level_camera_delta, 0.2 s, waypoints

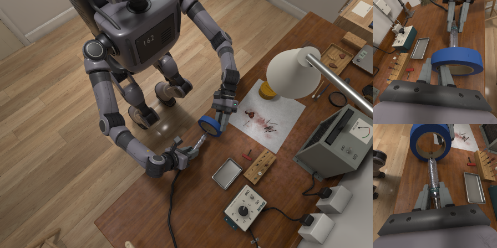R 34 859 246, 62 65 44, 76 -38 -52, 25. L 148 829 340, -17 54 -82, -70 53 49, 21. Camera 913, 1 92 39, 100 -1 0

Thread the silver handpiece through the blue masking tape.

R499499500500500500490 L485502478500500500491
